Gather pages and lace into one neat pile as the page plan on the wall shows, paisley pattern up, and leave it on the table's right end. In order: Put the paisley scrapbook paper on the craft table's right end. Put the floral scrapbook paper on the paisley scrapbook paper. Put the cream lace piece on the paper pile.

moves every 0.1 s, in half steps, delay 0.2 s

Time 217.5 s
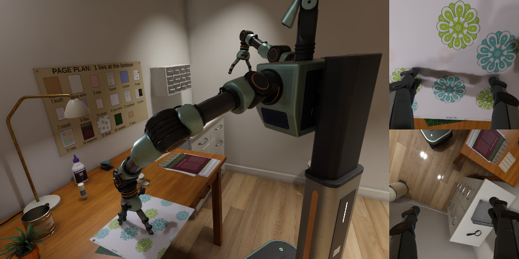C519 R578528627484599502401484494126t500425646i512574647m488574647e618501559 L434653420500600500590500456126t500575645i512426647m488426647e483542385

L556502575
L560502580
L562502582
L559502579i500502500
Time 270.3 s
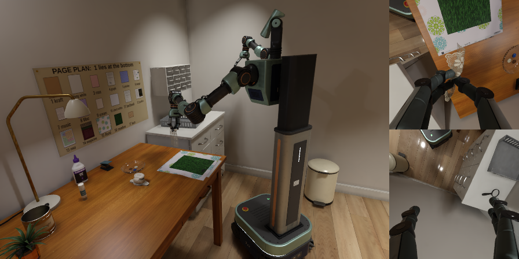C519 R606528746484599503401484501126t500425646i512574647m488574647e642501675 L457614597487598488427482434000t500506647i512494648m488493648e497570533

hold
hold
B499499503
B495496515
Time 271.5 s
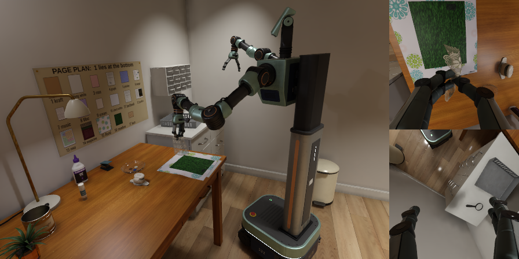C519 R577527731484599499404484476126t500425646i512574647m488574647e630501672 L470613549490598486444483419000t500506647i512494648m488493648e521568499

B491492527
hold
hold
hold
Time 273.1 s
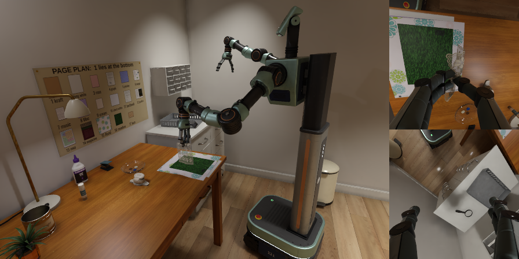C519 R564528722484599498407484466126t500425646i512574647m488574647e623501669 L478615529492598484455482412000t500506647i512494648m488493648e539569483

L513560521482494507500
L516552531478498511500
L520540536478500511500
L523534536478500511500
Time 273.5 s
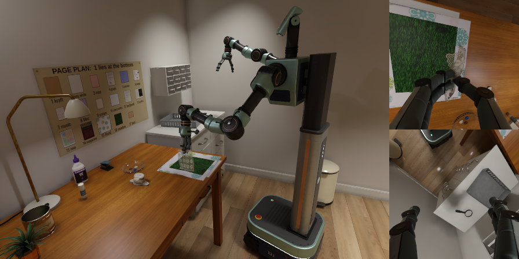C519 R564528722484599498407484466126t500425646i512574647m488574647e623501669 L479627532490596475461473412000t500506647i512494648m488493648e544581492

L520530536476500512500
L521530537475500511500
L521530537475500511500
L521530540478500511500
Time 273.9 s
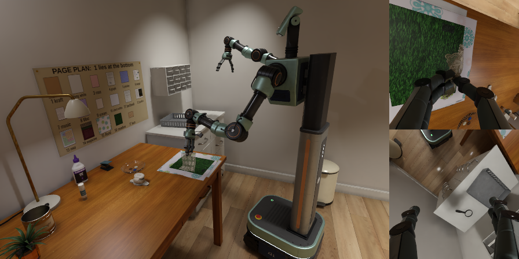C519 R564528722484599498407484466126t500425646i512574647m488574647e623501669 L483634540483590460464456418000t500506647i512494648m488493648e552593509

L522532542478500511500
L525534545478500511500
L525532545478500511500
L522528542479500510500
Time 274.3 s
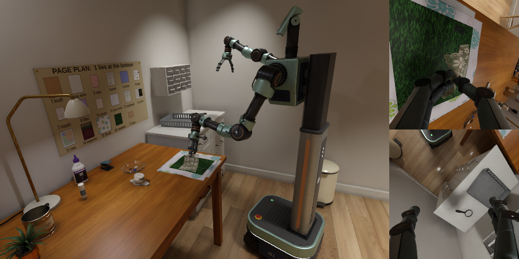C519 R564528722484599498407484466126t500425646i512574647m488574647e623501669 L487641548477581446468441426000t500506647i512494648m488493648e561599527

L517520533485500507500
L513514521491500505500
hold
L503500500
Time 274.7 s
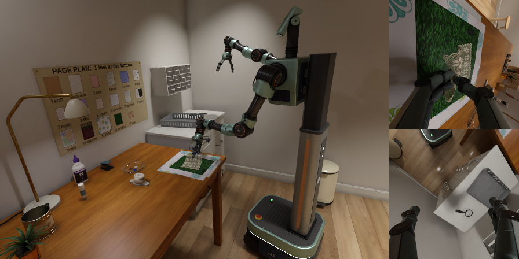C519 R564528723484599497407484466126t500425646i512574647m488574647e623501669 L491647556473572436472430434000t500506647i512494648m488493648e567600540

L500498497500500500500
hold
hold
L502498499
hold
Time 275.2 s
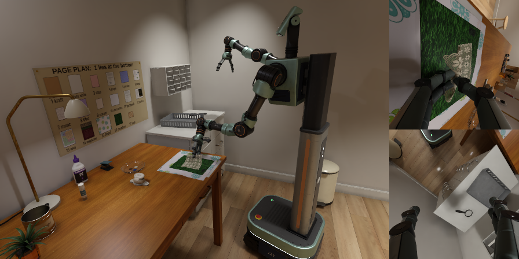C519 R564528722484599497407484466126t500425646i512574647m488574647e623501669 L491647557472571435472429435000t500506647i512494648m488493648e568600542

hold
L500498497
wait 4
L499490493t500494498
L497482487t500502499i500497499m500498499
L497478484t500515500i500485500m500486500
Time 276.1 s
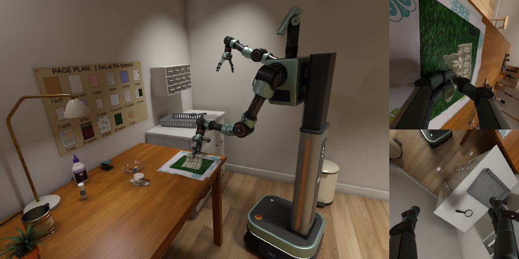C519 R564528722484599497407484466126t500425646i512574647m488574647e623501669 L491647556472571435472429435000t500506647i512494648m488493648e568600542

L499480490t500525499i500477500m500478499
L504486502t500522499i500480500m500479499
L510492515m500487499
L515496527
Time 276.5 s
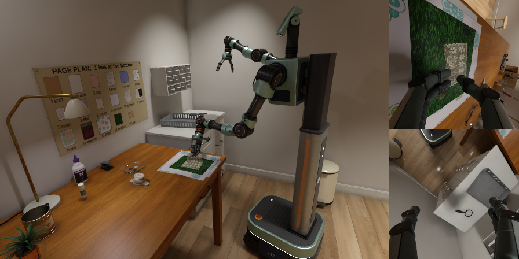C519 R564528722484599497407484466126t500425646i512574647m488574647e623501669 L491644554472571435472429435019t500518647i512482647m488482648e567600540

L517496533
L520490538
L522482542
L524464543504506499500
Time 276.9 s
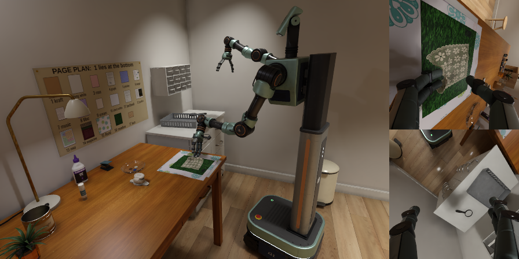C519 R564528722484599497407484466126t500425646i512574647m488574647e623501669 L493643559472571435472429435044t500531646i512470647m488470647e569600544

L522442544510512497500
L520424538510518494500
L516416528509520495500
L513420515506518498500
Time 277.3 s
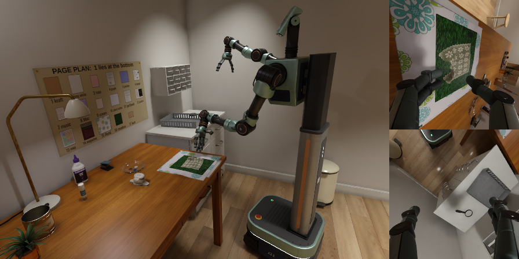C519 R564528723484599497407484466126t500425646i512574647m488574647e623501669 L497636568470573439468432434044t500531646i512470647m488470647e573599549

L511434507505514496500
L507456502503508497500
L504472502502506499500
L503486500
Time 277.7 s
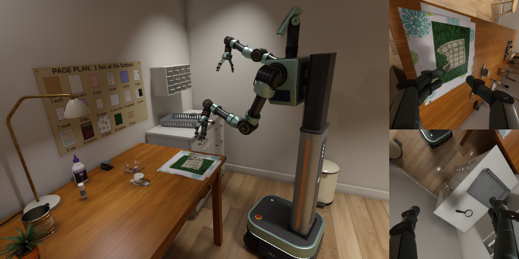C519 R565528722484599497407484466126t500425646i512574647m488574647e623501669 L500621573465577447458436435044t500531646i512470647m488470647e576599552

hold
L500498497
hold
hold
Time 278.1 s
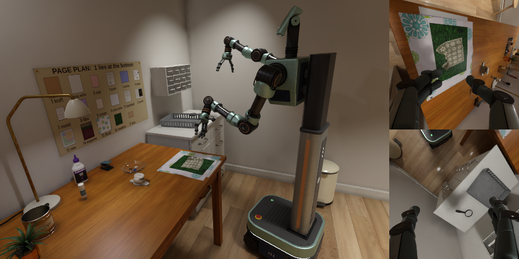C519 R565528722484599497407484466126t500425646i512574647m488574647e623501669 L500617573464578448456437436044t500531646i512470647m488470647e577599553

hold
L498490504504500502500t500508500i500492500m500492500
L495478510510502505500t500517500i500483500m500484500
L491462518519504510500t500523500i500476500m500477500
L487450524527504514500t500523500i500473500m500474500
L483440530531504515500t500527499i500475499m500473499
